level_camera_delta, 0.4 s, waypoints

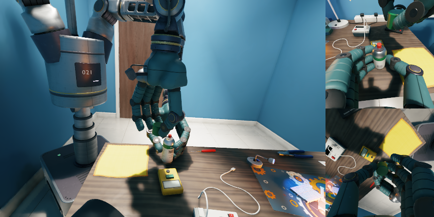R 6 228 450, 0 100 -1, -69 1 72, 35, tips 0 -24 235, 37 49 234, 0 40 236, -37 31 234. L 52 353 515, -3 41 -91, -100 0 3, 39, tips 0 34 231, 37 -30 234, 0 -34 234, -37 -30 234. Camera 1161, 3 34 94, 100 -9 0

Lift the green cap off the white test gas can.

R442531430501501500485t500527489i500500500m500480494r500484495 L499501500500500500485t500475491i500514495m500513496r500513495
